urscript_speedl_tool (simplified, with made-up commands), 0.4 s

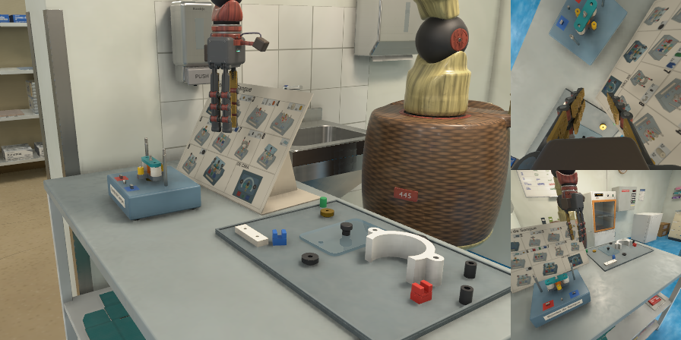R -62 189 1050, -1 100 0, 36 0 93, 48. Camera 401, 0 28 96, 100 0 0

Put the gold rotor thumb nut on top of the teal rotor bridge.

speedl(in_tool([-0.216, 0.016, 0.004, 0.00, 0.00, -0.74]), a=5)
rq_move(162)
